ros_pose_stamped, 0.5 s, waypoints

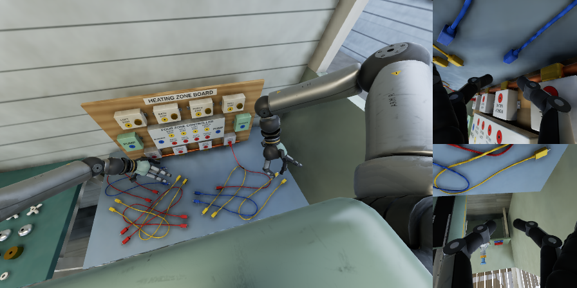R 329 -345 187, -57 -14 -81, 12 -99 8, 25, tips 0 -22 145, 23 102 129, 0 20 146, -23 100 131. L 572 194 57, 27 -59 -76, 89 46 -4, 36, tips 0 28 144, 23 -99 132, 0 -26 146, -23 -103 129. Base. Camera 127 -17 774, 58 -15 -80, -24 -97 0
right_pose: {position: {x: 0.3294, y: -0.3454, z: 0.1872}, orientation: {x: 0.950, y: 0.047, z: -0.303, w: 0.057}}
right_gripper: {position: 0.0248}
right_thumb: {thumb_x: 0.0000, thumb_y: -0.0221, thumb_z: 0.1446}
right_index: {index_x: 0.0230, index_y: 0.1023, index_z: 0.1293}
right_middle: {middle_x: 0.0000, middle_y: 0.0204, middle_z: 0.1461}
right_ring: {ring_x: -0.0230, ring_y: 0.1001, ring_z: 0.1314}
left_pose: {position: {x: 0.5722, y: 0.1940, z: 0.0565}, orientation: {x: 0.480, y: 0.806, z: -0.196, w: 0.287}}
left_gripper: {position: 0.0361}
left_thumb: {thumb_x: 0.0000, thumb_y: 0.0276, thumb_z: 0.1444}
left_index: {index_x: 0.0230, index_y: -0.0990, index_z: 0.1325}
left_middle: {middle_x: 0.0000, middle_y: -0.0262, middle_z: 0.1465}
left_ring: {ring_x: -0.0230, ring_y: -0.1028, ring_z: 0.1290}
base: {forward: 0.0000, left: 0.0000, turn_left: 0.000}

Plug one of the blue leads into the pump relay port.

right_pose: {position: {x: 0.3294, y: -0.3459, z: 0.1870}, orientation: {x: 0.950, y: 0.047, z: -0.303, w: 0.058}}
right_gripper: {position: 0.0250}
right_thumb: {thumb_x: 0.0000, thumb_y: -0.0225, thumb_z: 0.1443}
right_index: {index_x: 0.0230, index_y: 0.1024, index_z: 0.1292}
right_middle: {middle_x: 0.0000, middle_y: 0.0206, middle_z: 0.1461}
right_ring: {ring_x: -0.0230, ring_y: 0.1039, ring_z: 0.1276}
left_pose: {position: {x: 0.5776, y: 0.1922, z: 0.0376}, orientation: {x: 0.465, y: 0.813, z: -0.191, w: 0.294}}
left_gripper: {position: 0.0359}
left_thumb: {thumb_x: 0.0000, thumb_y: 0.0277, thumb_z: 0.1444}
left_index: {index_x: 0.0230, index_y: -0.1025, index_z: 0.1289}
left_middle: {middle_x: 0.0000, middle_y: -0.0263, middle_z: 0.1464}
left_ring: {ring_x: -0.0230, ring_y: -0.1024, ring_z: 0.1293}
base: {forward: 0.0001, left: 0.0000, turn_left: 0.000}
